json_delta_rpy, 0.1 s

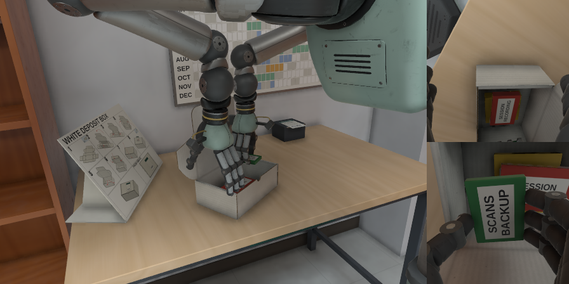R 491 -25 124, 0 0 -100, -40 92 -1, 49, tips 0 -33 145, 23 34 146, 0 34 146, -23 34 147. L 366 193 171, 13 3 -99, 95 29 14, 126, tips 0 75 145, 23 -74 147, 0 -74 147, -23 -74 147. Base. Camera -210 558 511, 79 -51 -35, -56 -83 -6

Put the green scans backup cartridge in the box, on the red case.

{"right": {"position": {"x": -6.2, "y": 18.5, "z": 0.0}, "rotation": {"roll": 0.4, "pitch": 0.1, "yaw": -2.7}, "grip": 0.28}, "left": {"position": {"x": 0.0, "y": 0.3, "z": -0.1}}}
